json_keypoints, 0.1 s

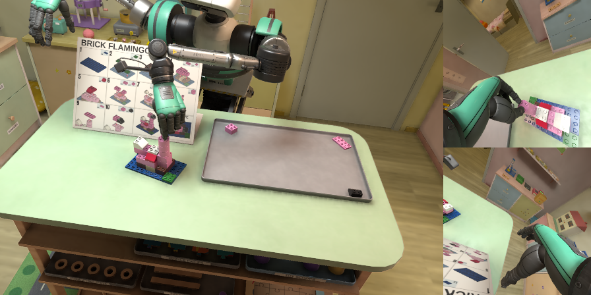R 495 -360 1107, 0 0 -100, 100 0 0, 96, tips 15 -12 123, 21 106 124, 4 106 125, -13 107 122, -28 104 102. L 621 28 941, 1 0 -100, -78 -63 -1, 0, tips 15 -35 124, 16 -57 126, 6 -43 74, -10 -40 66, -22 -39 59. Base. Camera 1286 357 1499, -75 -18 -63, -29 95 7
{"right": {"points": [494.2, -359.7, 1226.6, 436.6, -359.8, 1106.4, 552.6, -359.9, 1106.8], "thumb": [15.0, -12.0, 123.1], "index": [21.1, 105.6, 124.2], "middle": [4.0, 106.3, 125.3], "ring": [-12.5, 106.7, 121.6], "little": [-28.1, 104.4, 102.2]}, "left": {"points": [619.0, 28.2, 1060.5, 612.7, 21.4, 940.5, 628.4, 34.2, 940.6], "thumb": [15.3, -35.2, 124.4], "index": [16.2, -57.4, 125.5], "middle": [5.7, -43.4, 74.2], "ring": [-9.7, -40.4, 66.4], "little": [-21.7, -38.7, 59.1]}, "base": [0.0, 0.0, 0.000]}

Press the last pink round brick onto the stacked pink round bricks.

{"right": {"points": [497.0, -359.5, 1225.9, 438.9, -359.6, 1105.9, 554.9, -359.7, 1105.8], "thumb": [14.9, -12.0, 123.1]}, "left": {"points": [621.0, 28.0, 1047.3, 612.8, 21.8, 927.3, 628.4, 34.4, 927.3], "thumb": [15.2, -36.3, 124.4], "index": [15.7, -58.1, 124.9], "middle": [5.7, -43.3, 74.2], "ring": [-9.8, -40.4, 65.8], "little": [-21.5, -38.8, 58.7]}, "base": [0.1, 0.0, 0.000]}
